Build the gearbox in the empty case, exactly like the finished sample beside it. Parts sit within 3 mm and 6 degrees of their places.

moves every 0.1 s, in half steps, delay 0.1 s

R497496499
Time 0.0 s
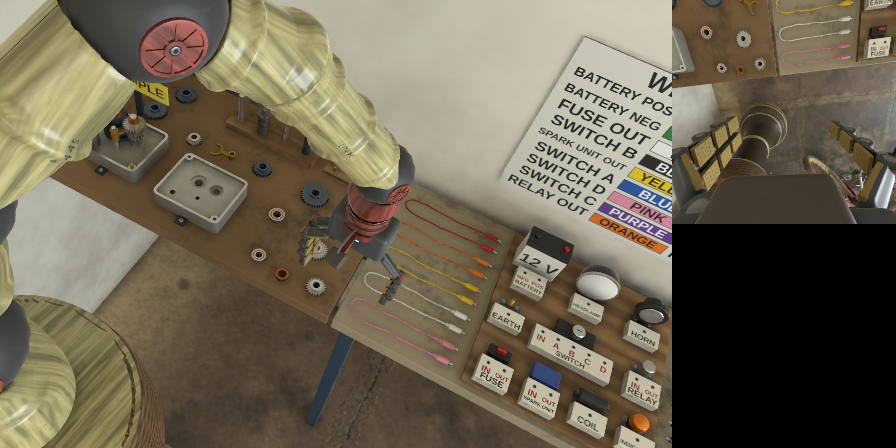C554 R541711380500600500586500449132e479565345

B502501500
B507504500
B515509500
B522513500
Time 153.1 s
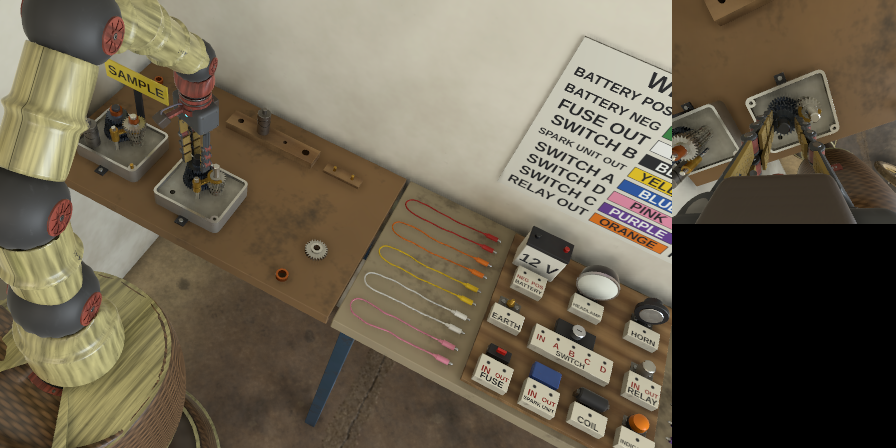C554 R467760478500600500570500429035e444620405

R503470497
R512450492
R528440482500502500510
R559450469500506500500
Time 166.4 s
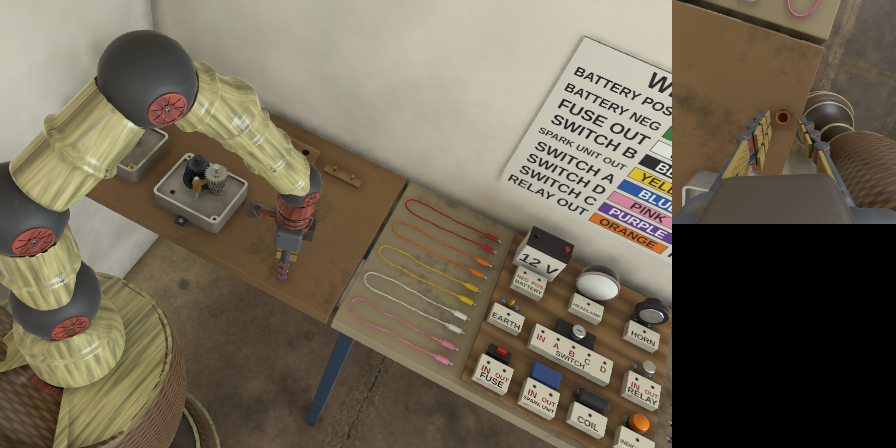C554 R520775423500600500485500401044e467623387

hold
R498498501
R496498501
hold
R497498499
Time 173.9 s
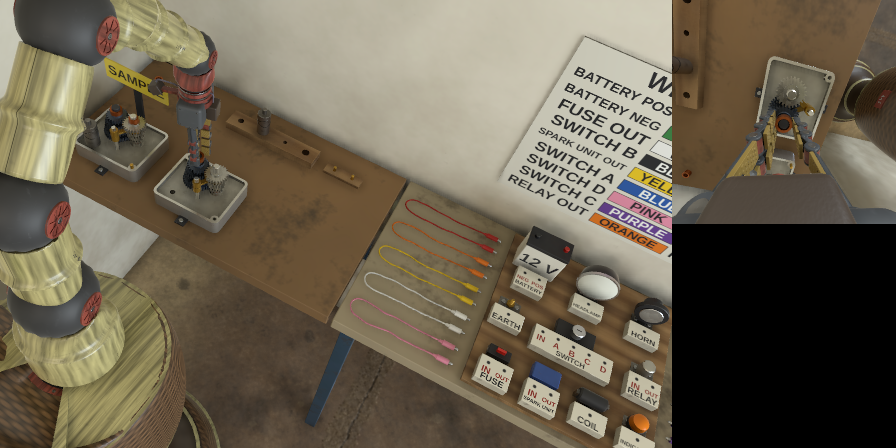C554 R467756478500600500483500401025e443618402

R501506497
R501506497
hold
hold
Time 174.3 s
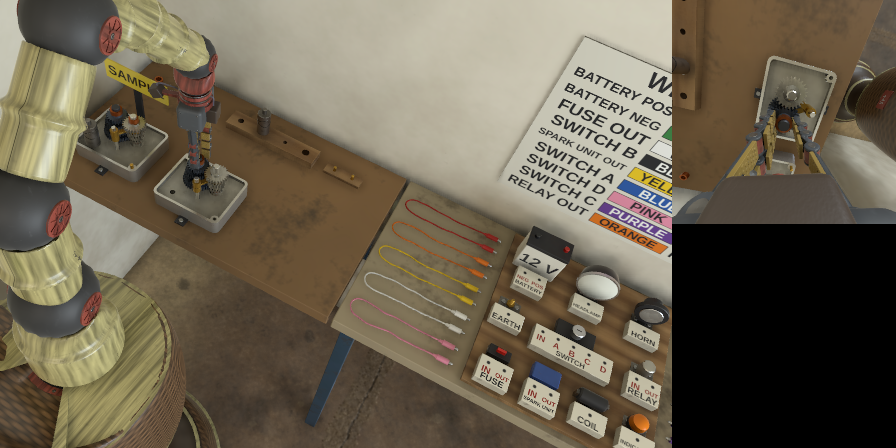C554 R467758478500600500483500401025e443619403

R499498498500500500510
R499498498500500500508
hold
hold
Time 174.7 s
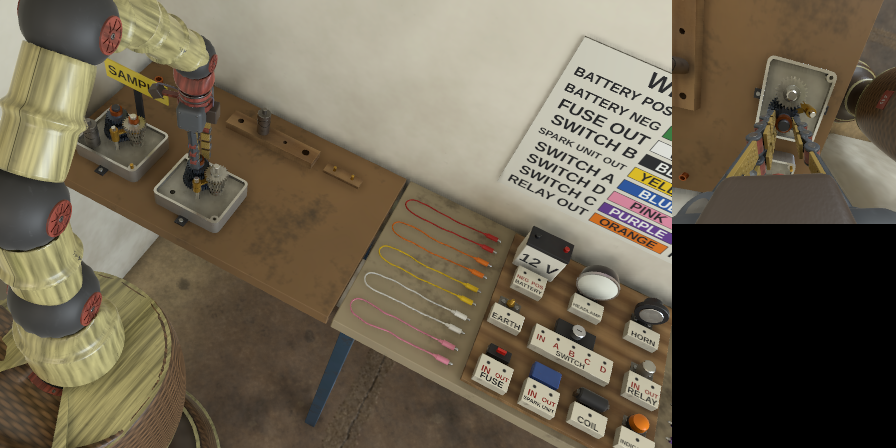C554 R467758478500600500483500401026e443619404

hold
hold
hold
R501486496
R501474497
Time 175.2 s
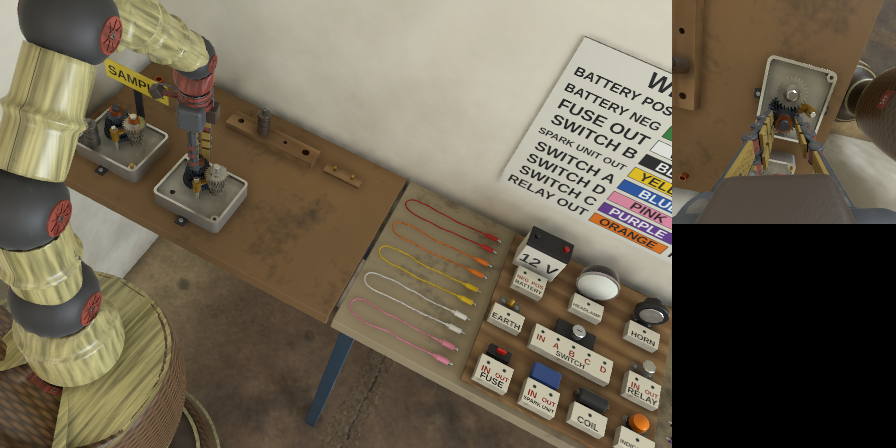C554 R467759478500600500483500401034e443619404

R504460511500498500500
R507454532500494500504
R498464562500486500500
R485480590500478500500
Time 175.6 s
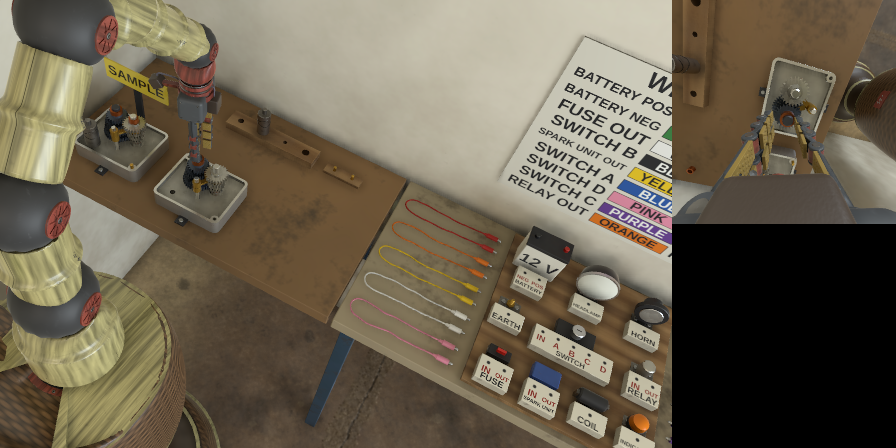C554 R468751482500600500486500401034e443618404

R471498605500474500500
R465506607500470500500
R462512604500466500500
R461514602503464501500
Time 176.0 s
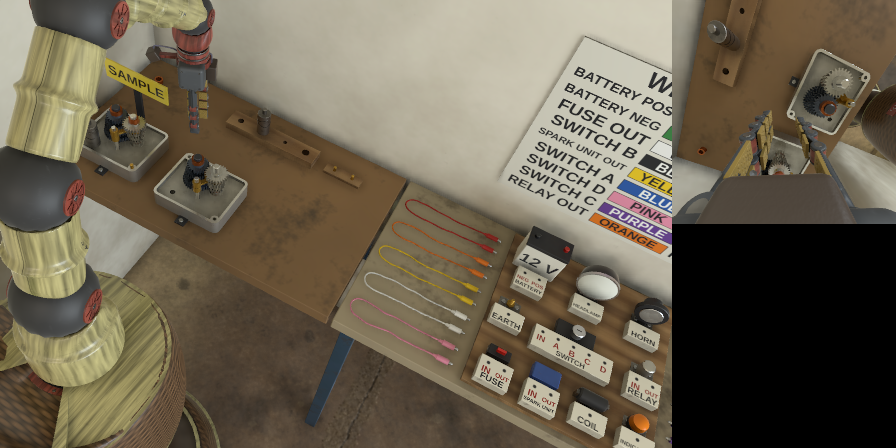C554 R463751502500600499502499400038e443624416

R459518603503464501500
R459520603503462501500
R457522602503462501500
R456524600503462501500
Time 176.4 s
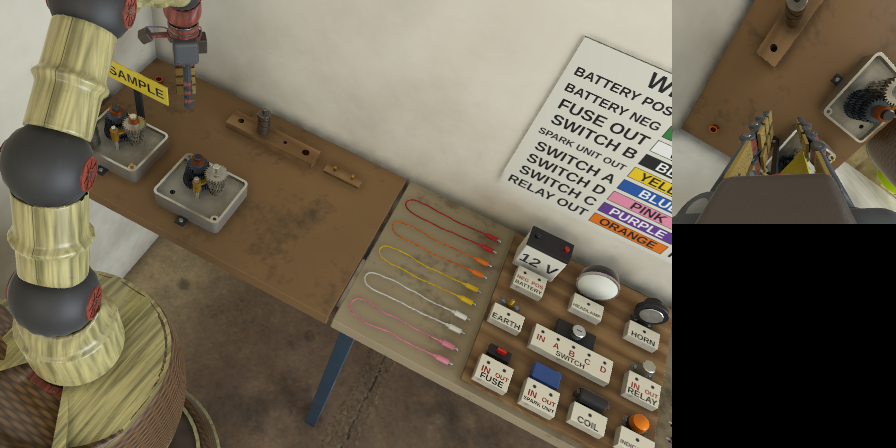C554 R453755526500600499531499405038e440637437

R456526600503464501500
R454530599503464501500
R450534595503466501500
R447538592502468499500
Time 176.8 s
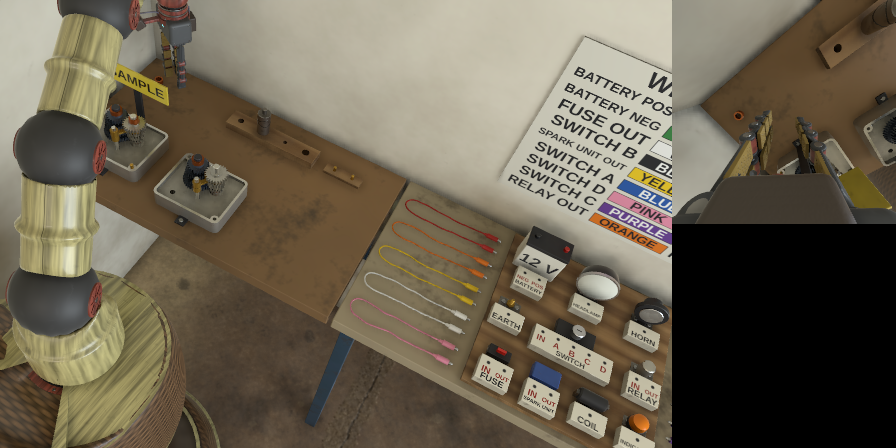C554 R444762547500600499555499416038e436653453

R447544580504472499500
R446548565504478501500
R456542538503484501500
R469532515503490501500
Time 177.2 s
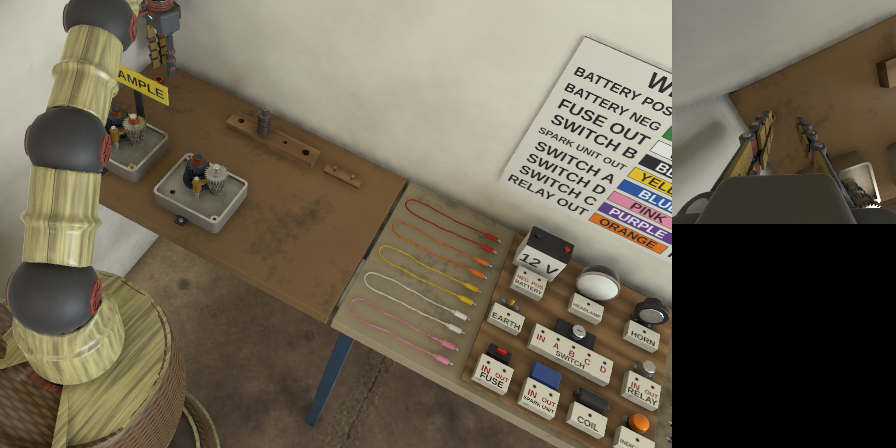C554 R433772563500600499569499428038e431670464

R485516499
hold
hold
R501498497
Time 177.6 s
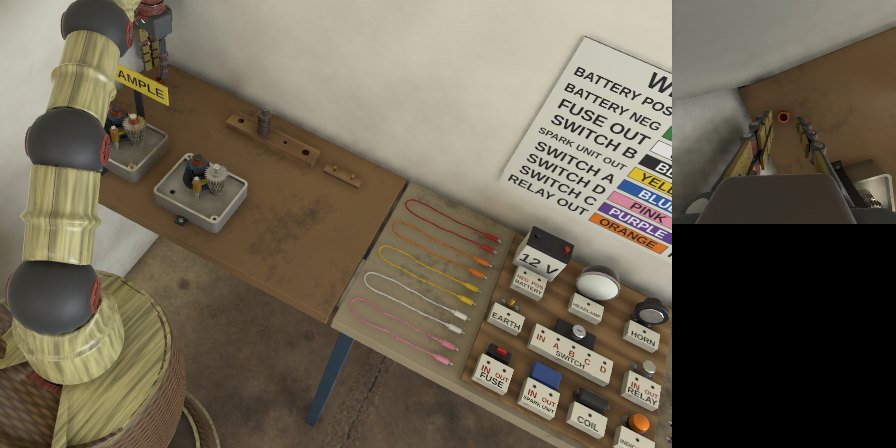C554 R430775564500600500571500430038e430671464

hold
hold
R501504497
R501514497
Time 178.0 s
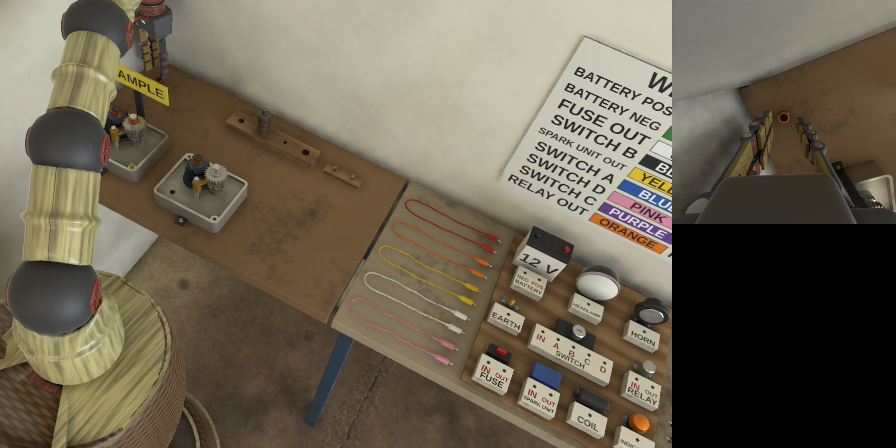C554 R430776564500600500571500430038e430672464

R501526496
R501532496
R501528496
R499520498
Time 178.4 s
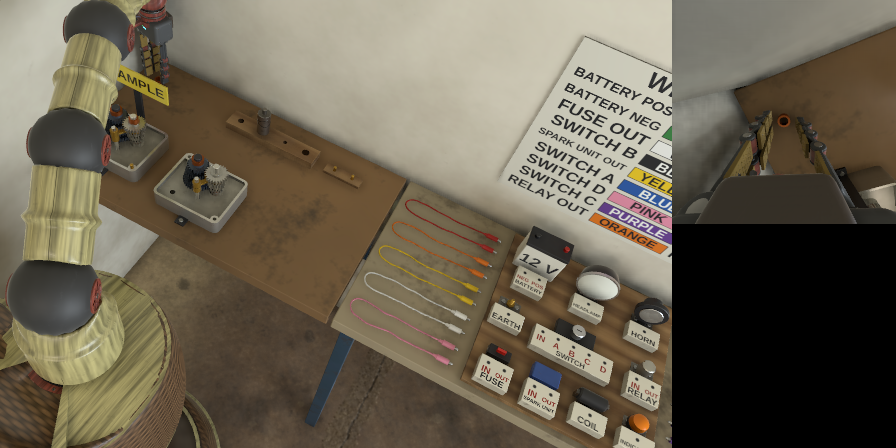C554 R430782564500600500571500430038e430675465

hold
R501500496
hold
R501496496500500500462
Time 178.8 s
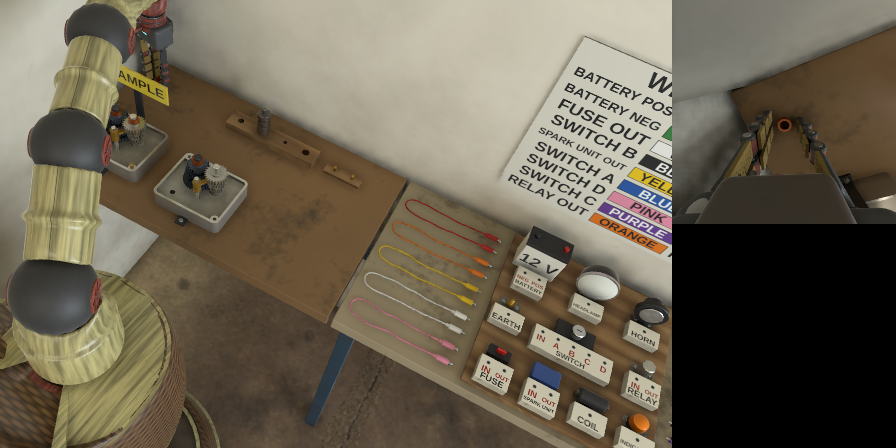C554 R430784565500600500571500430038e430676466

hold
hold
hold
hold
hold
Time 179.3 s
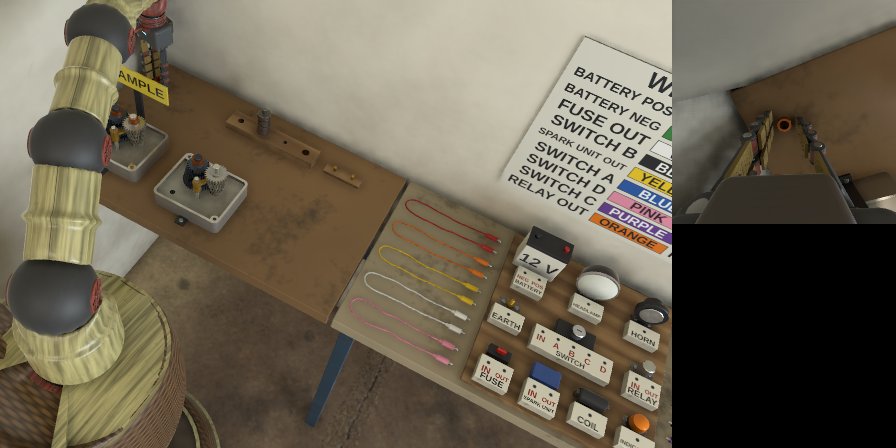C554 R430784565500600500571500430031e430676466

hold
hold
hold
hold
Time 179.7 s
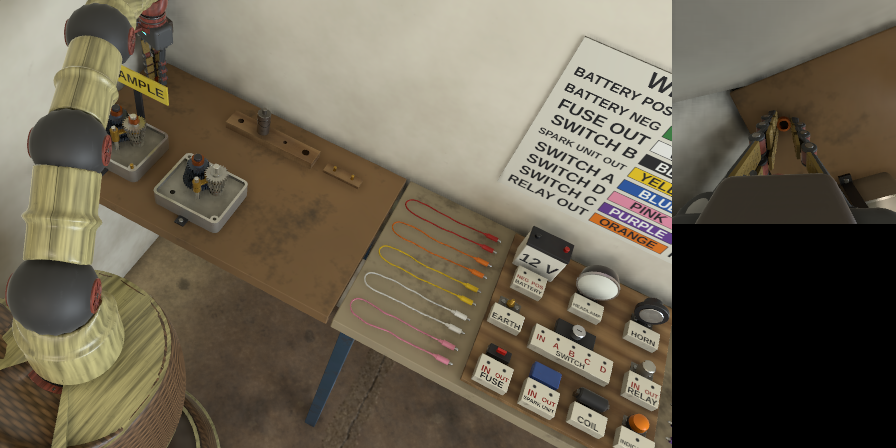C554 R430784564500600500571500430020e430676466

hold
hold
hold
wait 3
R507484495
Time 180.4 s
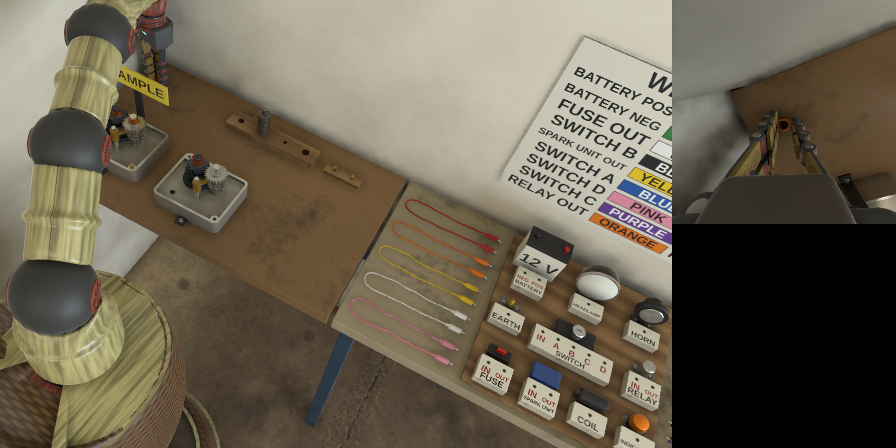C554 R430784564500600500571500430019e430676466

R515472495
R531454481
R546444463500498500500
R556438441500496500500
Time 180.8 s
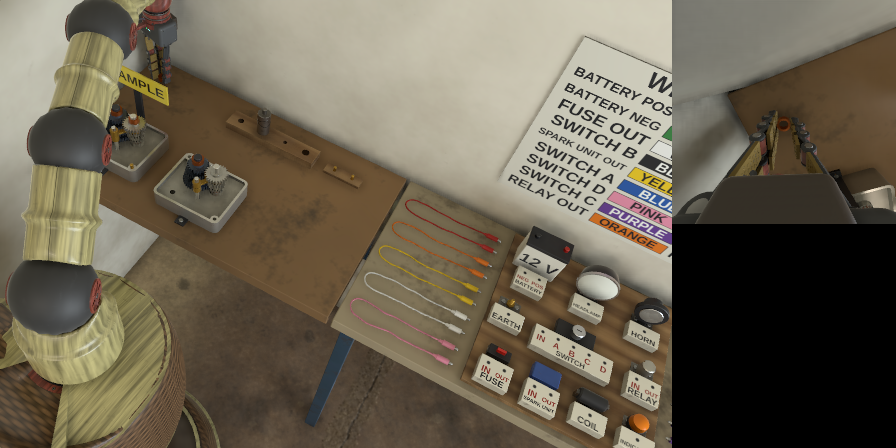C554 R435777561500600500572500430019e433668462

R559442425500496500500
R555450415500496500500
R554452411498496501500
R551456408497496499500
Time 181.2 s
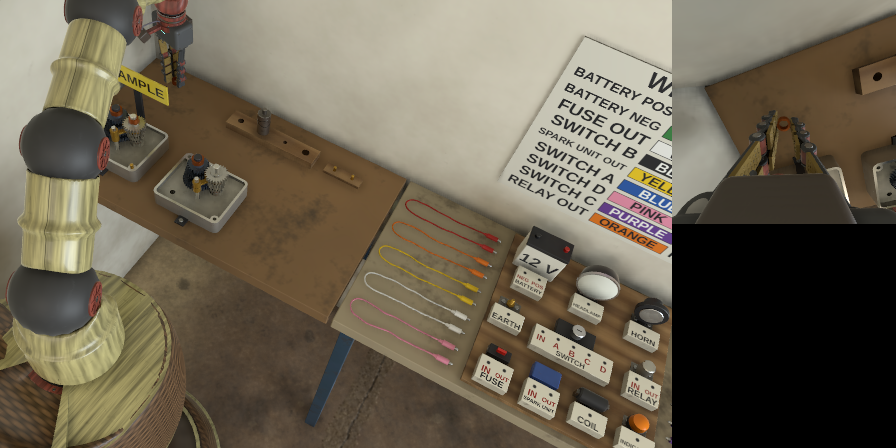C554 R445768547500600501573501432019e437654453

R550458406497496499500
R550462406497494499500
R551462404498494501500
R549464403498494501500
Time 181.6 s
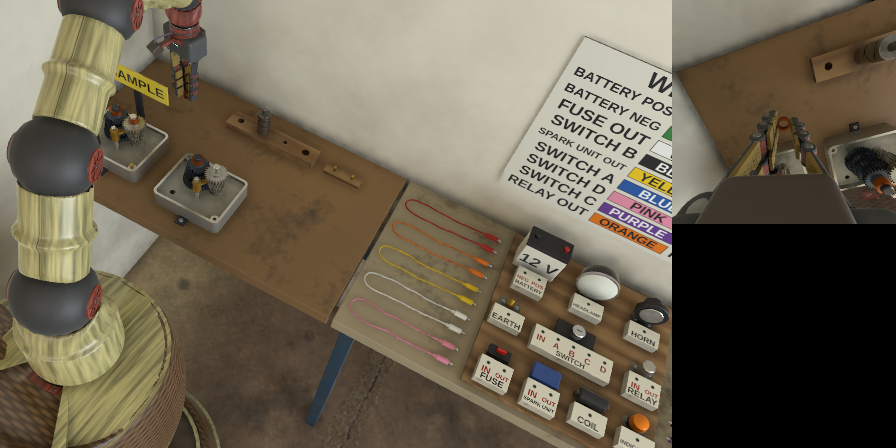C554 R457759526500600501576501435019e442637435

R549464403
R547466403497496499500
R546468401497494499500
R546470401497494499500
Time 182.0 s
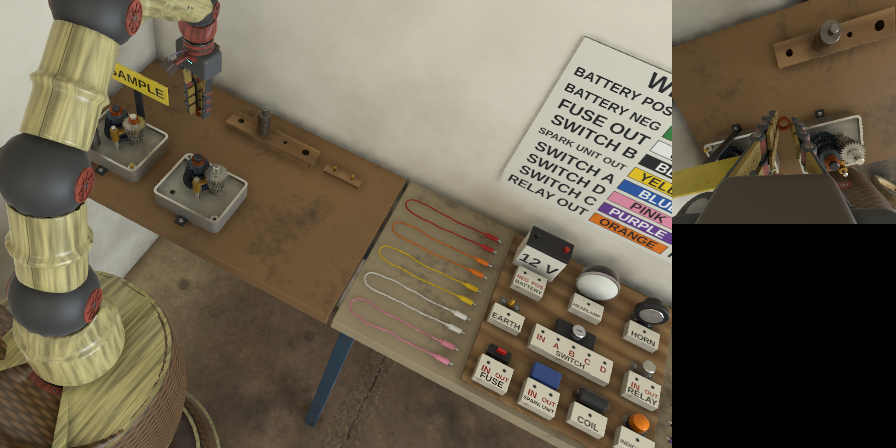C554 R467753506500600501578501438019e445626420

R546472400498496501500
R545476398498496501500
R541482399497496499500
R534494403497496499500
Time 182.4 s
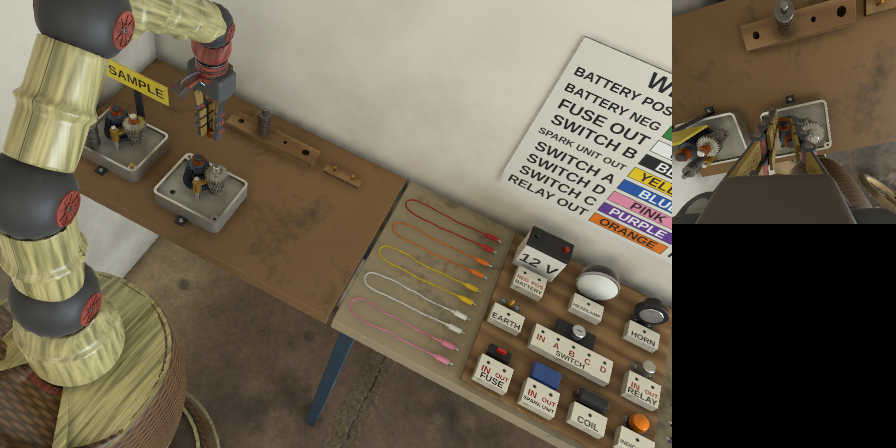C554 R475749488500600501580501440019e446620408

R523506414
R511514439
R501516466
R495512487
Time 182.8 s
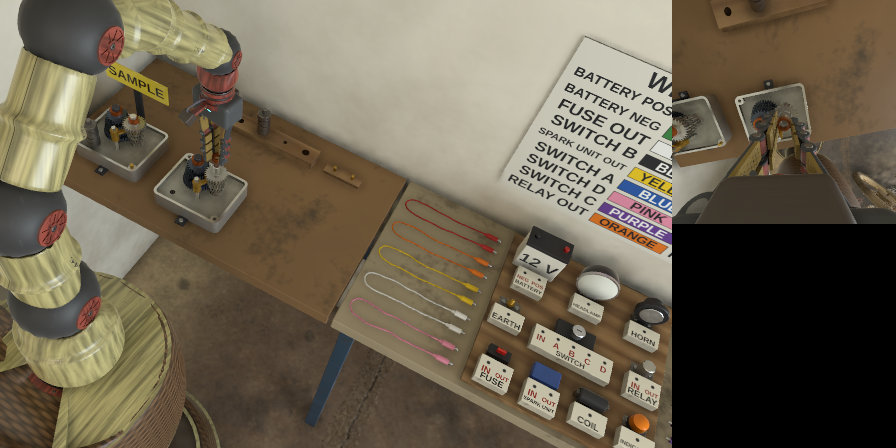C554 R478751473500600500581500441019e445617398

R499502496500498500500
R499496498
hold
hold
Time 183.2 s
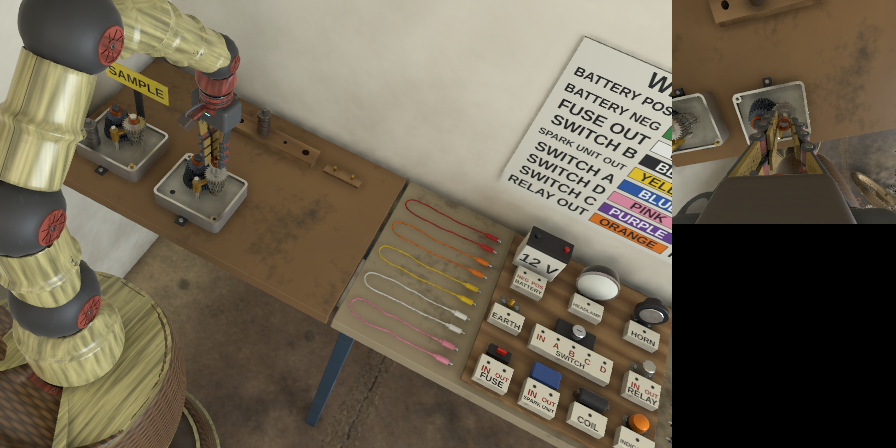C554 R478752473500600500581500442019e445617398

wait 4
R501498497
hold
hold
hold
R501498497
R501502497
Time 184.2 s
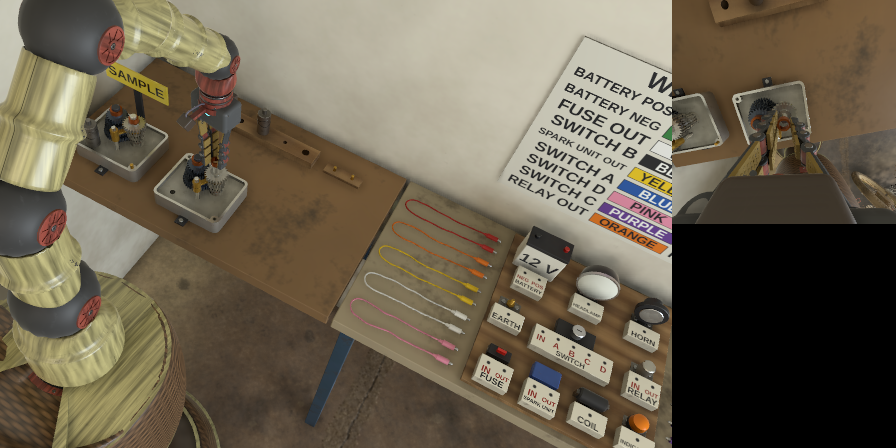C554 R478752473500600500581500442019e445617398

R501506497
R501508497
R501506497
R501506497
